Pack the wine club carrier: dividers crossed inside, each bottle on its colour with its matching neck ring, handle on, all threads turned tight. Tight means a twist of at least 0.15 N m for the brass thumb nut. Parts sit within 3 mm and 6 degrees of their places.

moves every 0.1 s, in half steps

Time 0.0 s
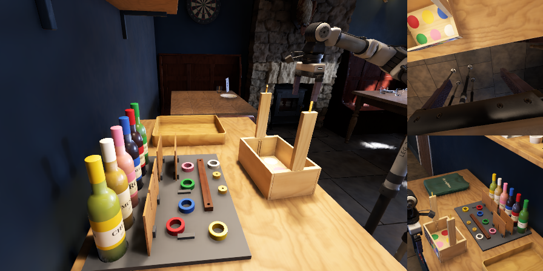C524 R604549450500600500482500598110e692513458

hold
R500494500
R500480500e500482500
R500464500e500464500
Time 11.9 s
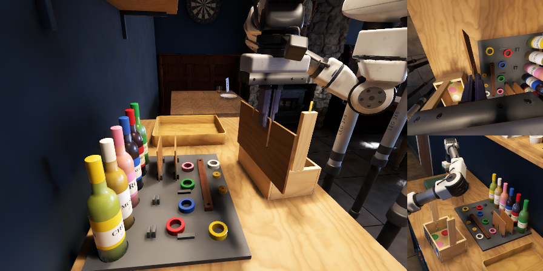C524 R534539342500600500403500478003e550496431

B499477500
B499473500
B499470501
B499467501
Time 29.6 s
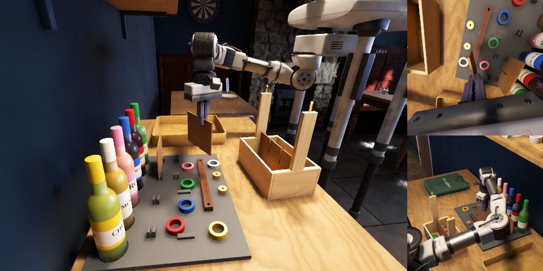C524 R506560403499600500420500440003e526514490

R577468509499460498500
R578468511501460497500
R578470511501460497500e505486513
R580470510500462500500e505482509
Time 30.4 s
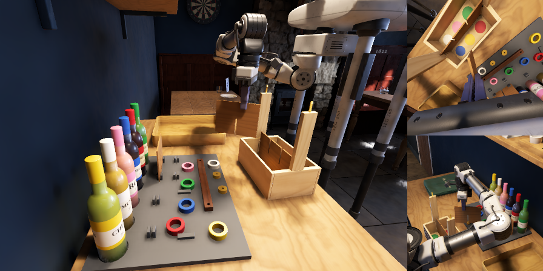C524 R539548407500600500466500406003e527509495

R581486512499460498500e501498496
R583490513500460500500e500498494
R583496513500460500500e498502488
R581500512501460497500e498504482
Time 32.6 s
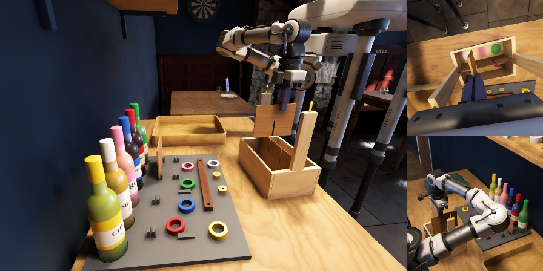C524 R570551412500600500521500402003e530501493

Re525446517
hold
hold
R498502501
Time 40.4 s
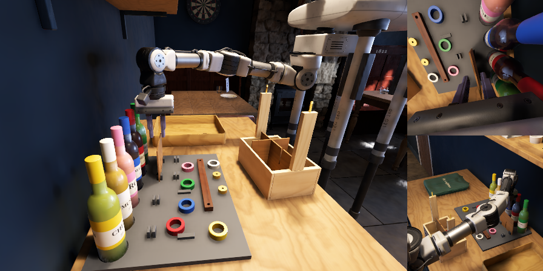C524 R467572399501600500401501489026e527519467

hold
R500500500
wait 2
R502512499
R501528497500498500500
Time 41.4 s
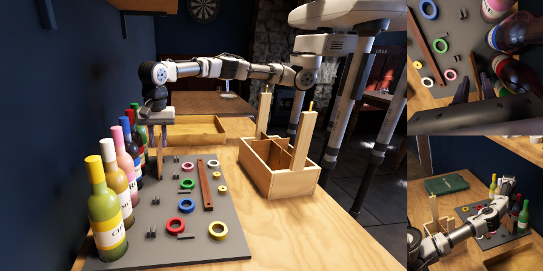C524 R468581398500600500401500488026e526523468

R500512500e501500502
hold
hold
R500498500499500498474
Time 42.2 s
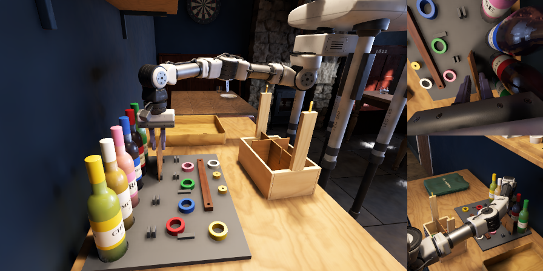C524 R468583398500600500401500488012e526523468

R500500500
hold
hold
R500482500
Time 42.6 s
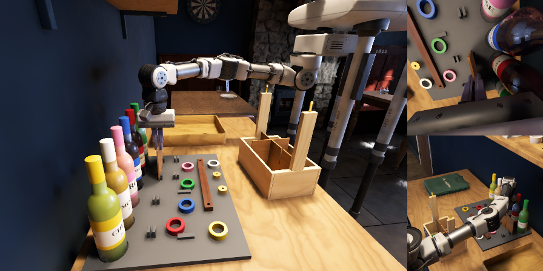C524 R468583398500600500401500488003e526523468

R502466499500498500500
R508456499500494500500
R517456500500488500500
R535456503500478500500
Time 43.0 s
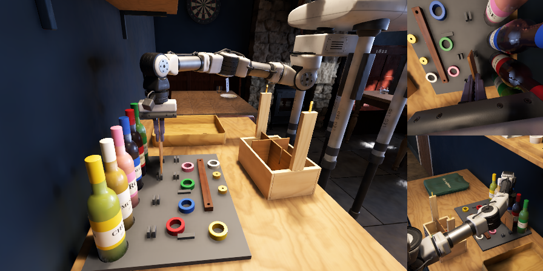C524 R470574398500600500402500482003e526520469

R549456502500470500500
R564458501501464497500e503464539
R576460499501462497500
R587462499500460500500
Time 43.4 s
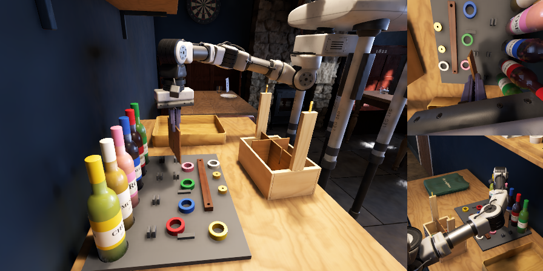C524 R482566398500600500408500461003e526513477

R595464498500460500500
R597466498501460497500e505476532
R594468496501460497500e506474523
R592470495501462497500e507478519
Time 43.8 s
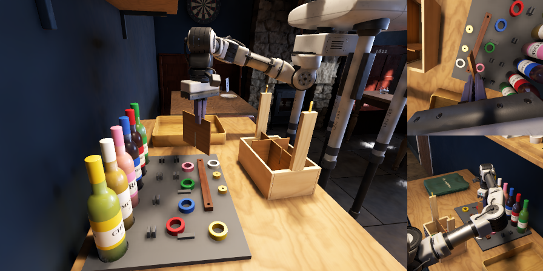C524 R502559398500600500423500436003e527508485

R592470495499462498500e505484515
R592470495499460498500e506484511
R592472497499460498500e506484504
R594474494502460499500e506484498
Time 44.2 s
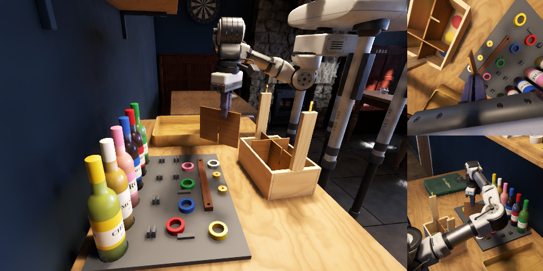C524 R523552397500600500448500415003e528504487

R592474495502462499500e504486494
R594476494500462500500e504488488
R594478494499460498500e504490488
R595482494499460498500e504492482
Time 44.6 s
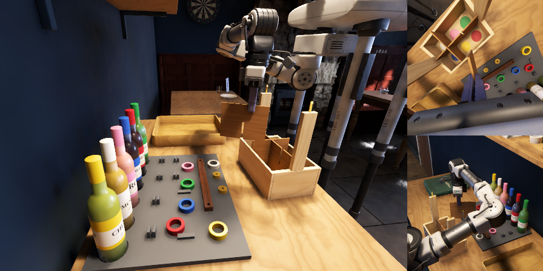C524 R543547396500600500474500403003e529501486

R595488494499460498500e503494478
R594496494502462499500
R591500493502462499500
R583506494500462500500e503502465
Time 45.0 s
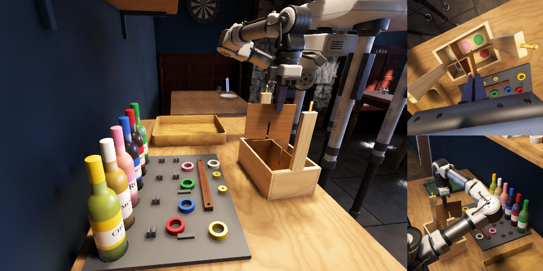C524 R562546395500600500502500400003e530501479

R573508495499466498500e502502470
R556510497499474498500e501504474
R539512497499480498500
R521516499
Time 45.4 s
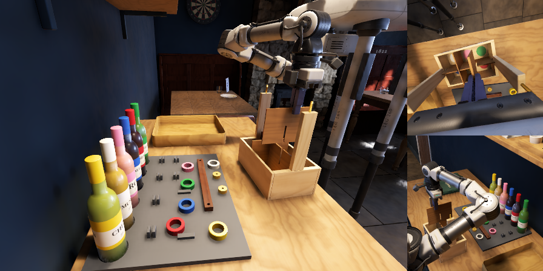C524 R573549394500600500520500402003e530501474

R508516499
R500512500
hold
hold
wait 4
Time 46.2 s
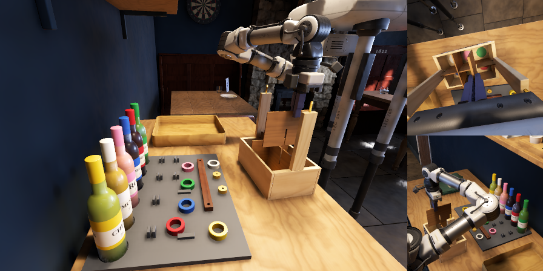C524 R573551394501600500520500402003e530503473

R500512500501498502500
R502524499
R502532499
R500532500e496510501
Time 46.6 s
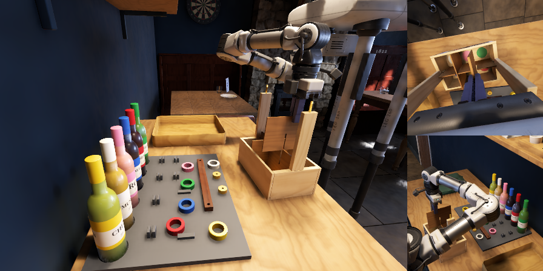C524 R574556394500600500521500402003e529505473

R500530500e498506501
R500524500
R500514500
hold
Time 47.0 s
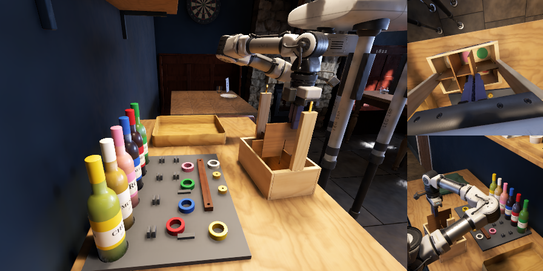C524 R574560394500600500521500402003e529506473

hold
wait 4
R500502500
R500506500
R500508500498500501500
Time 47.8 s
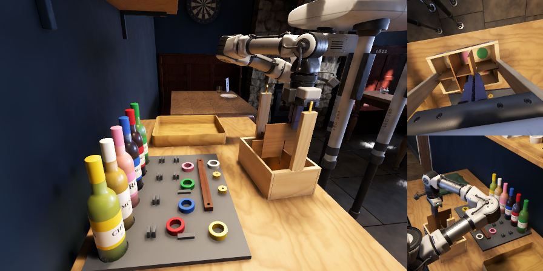C524 R574561394500600500521500402003e529506473

R500508500
R500506500
R500506500
R500506500
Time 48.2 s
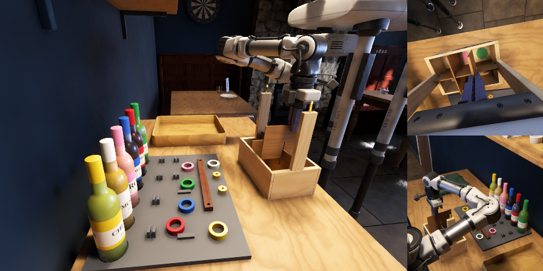C524 R573562394499600499521500402003e528507473

R500506500
R500504500
hold
hold
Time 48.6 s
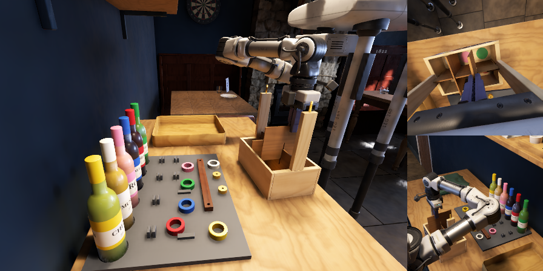C524 R573563394499600499521500402003e528508473

R500518500
R500538500
R500552500e496518495
R500556500
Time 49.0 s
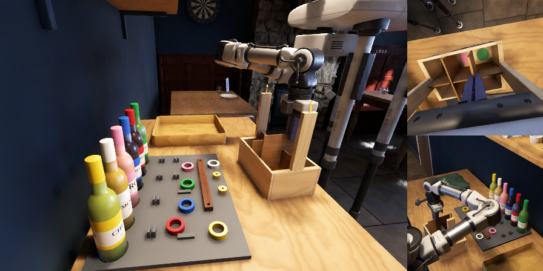C524 R573571394499600500521500402003e527510472

R500558500
R500558500
R500546500
R501530502500502500515
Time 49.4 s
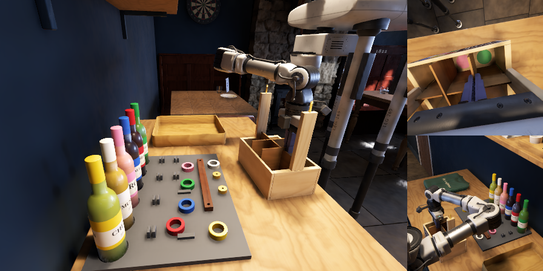C524 R573582394499600499521500402003e526516471

R500514500
R500504500500500500500
hold
hold
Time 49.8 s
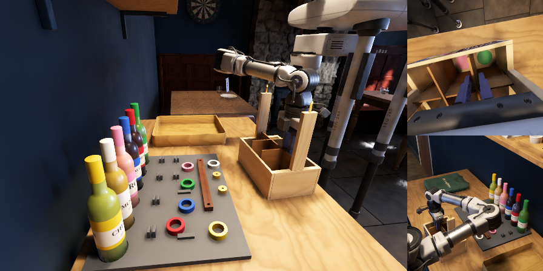C524 R573583394499600500521500402018e526517471

R500500500
hold
hold
R500482500e504482501
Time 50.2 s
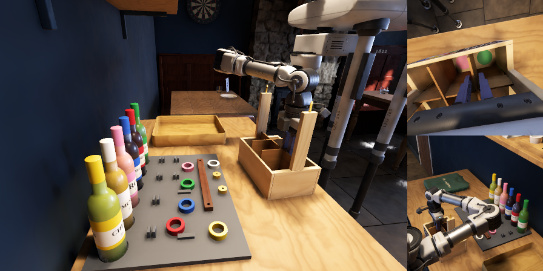C524 R574583394500600500521500402018e526517471

R500464500500500500534
R498456501
R496462501500504500500
R487468505500512500500
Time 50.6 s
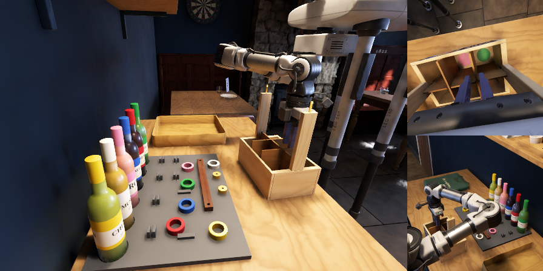C524 R573574394499600499519500402027e527513472

R478472510501520497500
R465470515501528497500
R455466518501534497500e500482542
R445466517501538496500e502480548
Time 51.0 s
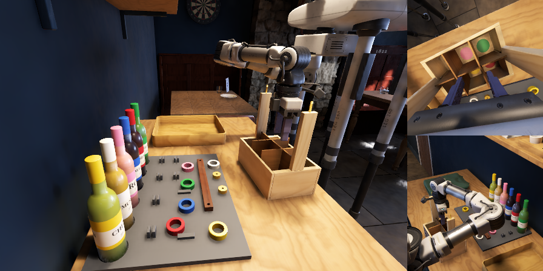C524 R565568397501600500497500400052e527510479

R440468517500540494500
R434472517498540494500
R428476517498538494500
R423480517498538494500e503498544
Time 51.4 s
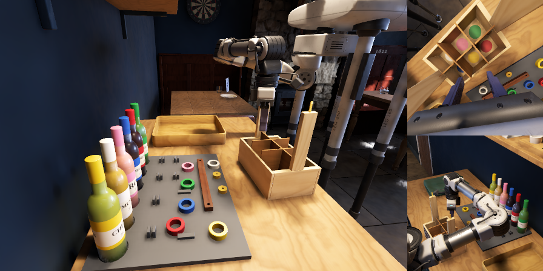C524 R551562401506600498469500405052e527509490

R422482515498538494500e504494541
R422482515498538494500e504496537
R424482514498540494500e503500533
R426482513496540495500e504500528
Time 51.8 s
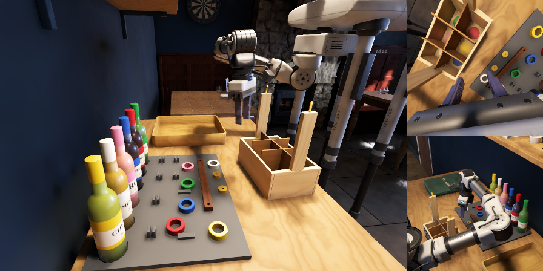C524 R534558404509599494443500418052e528508497

R427482511496538495500e505498526
R426482512494538496500e505496521
R426482512494538496500
R424482512494538496500
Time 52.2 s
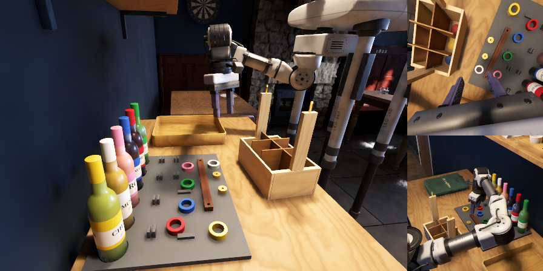C524 R519554406510599487423500436052e529508502

R423482510494538496500
R423482510495538498500e503494508
R423482510495538498500e504490505
R423482510493538498500e503492503
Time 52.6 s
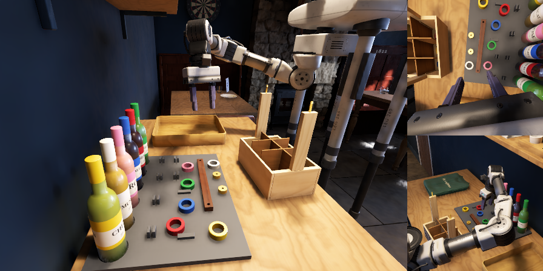C524 R503550409509598481408500460052e529508504

R423482510493538498500
R423482510494538500500
R422484508494538500500
R422484508494538500500e501492491
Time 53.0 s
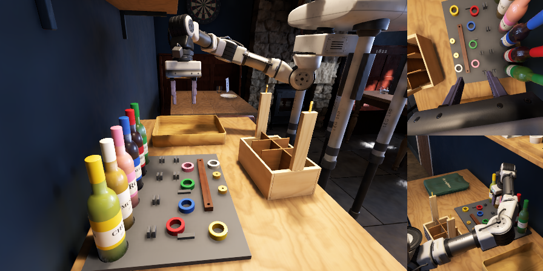C524 R486547411504597474401500487052e529508503

R422484508494538500500
R422484508492538501500
R422486508492538503500
R420490509492536503500e497498480
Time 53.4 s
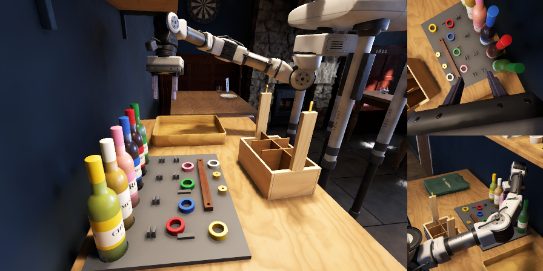C524 R470544412496595469401500514052e528507500

R422494507494536502500e499494473
R420496507494538502500
R420498507495536504500
R426504507495534504500
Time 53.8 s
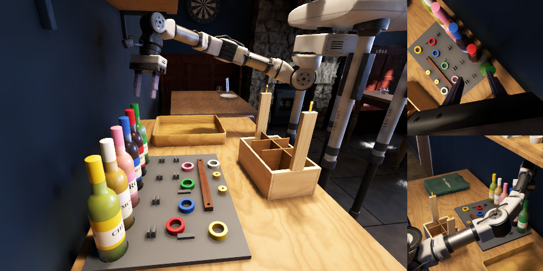C524 R453543414486594468408500539052e527508493

R438504505495528504500
R457504505497520503500
R472502504499514503500
hold
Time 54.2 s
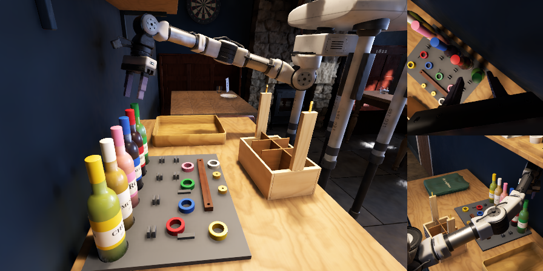C524 R445544415481593468414500551052e527509487

R496500499
hold
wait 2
R499516498
R499532498
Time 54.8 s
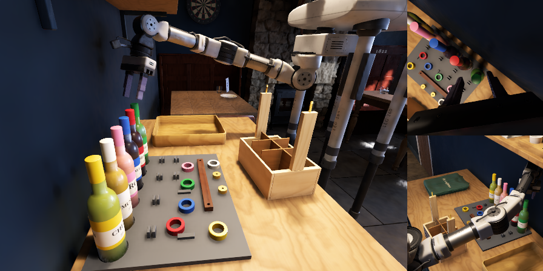C524 R445545415480593468414499552052e527510487

R500548500497500499500e495518517
R500554500e496518518
R500546500500500500500
R501530497
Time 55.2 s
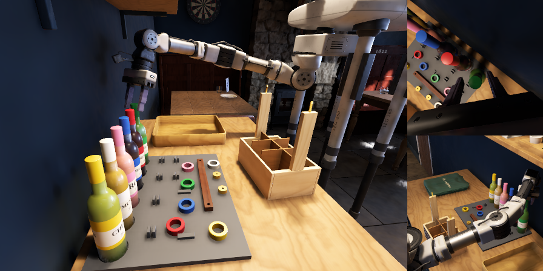C524 R445555414481593468414500552052e526514490

R500514500
hold
hold
R500500500500500500460
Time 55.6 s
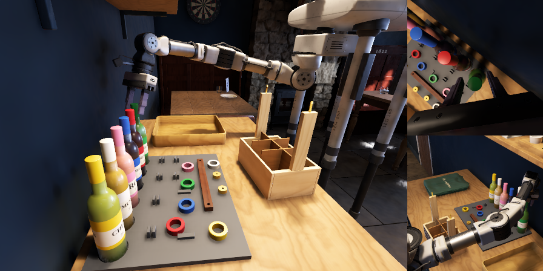C524 R445557414480593468414500552052e526515490

R500500500500500500460
R500500500500500500460
R500500500500500500460
R500500500500500500470
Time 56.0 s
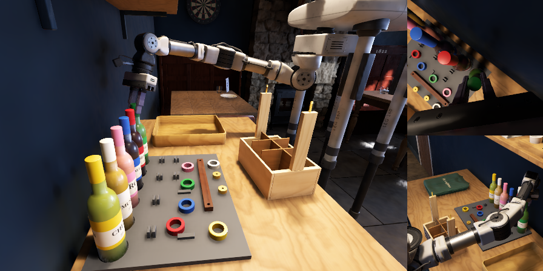C524 R445557414480593468414500552025e526515490

hold
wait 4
R500486500
R502474499
R512462498500502500500
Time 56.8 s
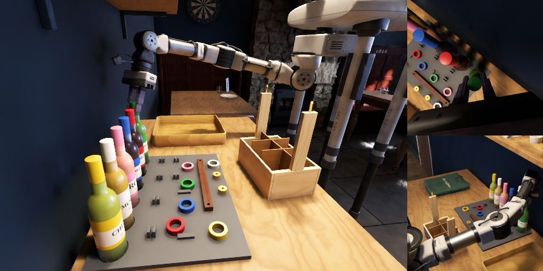C524 R445554414481593468415500552025e526514490

R527460499498504501500
R551452499498508501500
R571448496500510500500e518454551
R590446491500512500500e522448551
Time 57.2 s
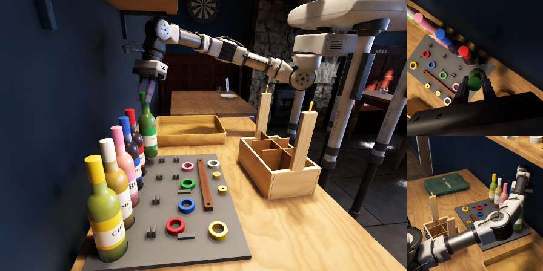C524 R456545413479593469418500557025e528508497

R600452488500514500500e522460550
R607460485500516500500e513488544
R608466483500514500500e508498535
R610470480498514501500e505502526
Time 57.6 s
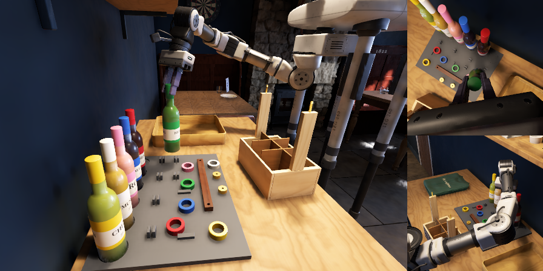C524 R475539411476593472424500565025e531503506

R609468478498512501500e505496515
R609466478500512500500e501500504
R606462477500512500500e499498492
R606462475498512501500
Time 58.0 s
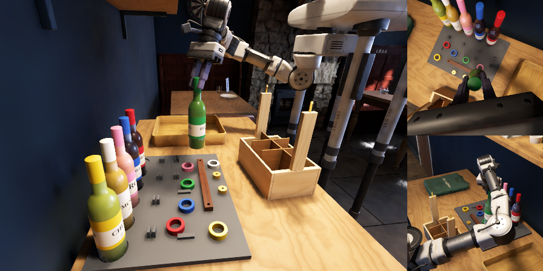C524 R500532406473593474431500572025e532502507

R606462475498512501500e496494478
R606462475500512500500
R605462473500512500500
R607464473498512501500
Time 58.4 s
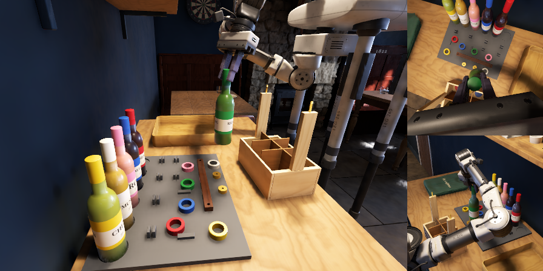C524 R520526401471593477436500577025e532499502

R607466473498512501500e507472453
R607468473500512500500e503480442
R606472471500512500500
R608480470498510501500
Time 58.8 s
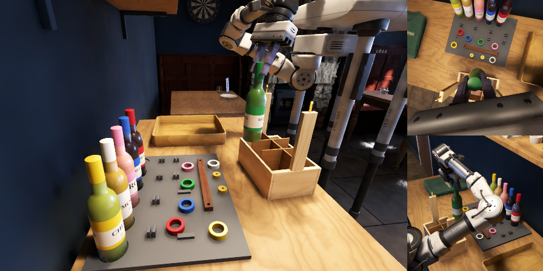C524 R542520396469593479444500583025e533493490

R608486470498510501500e515472429
R608494470500510500500e513484417
R606500469500512500500
R596504472500510500500e524480424
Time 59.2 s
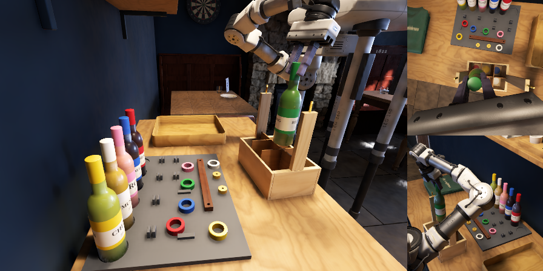C524 R567520389468593482451500587025e537488475

R583504477499508503500e518498424
R560502483501506502500e511506441
R536502489500504500500e509500465
R516498497e506496487
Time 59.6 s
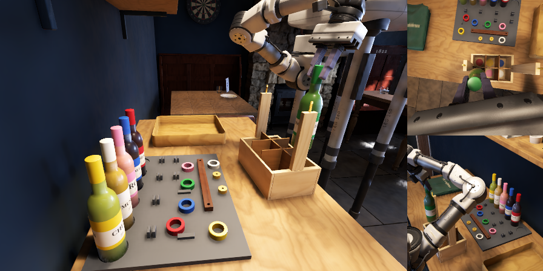C524 R578521385467593483455500589025e540487462

R506496500e501498497
Re501498502
hold
hold
hold
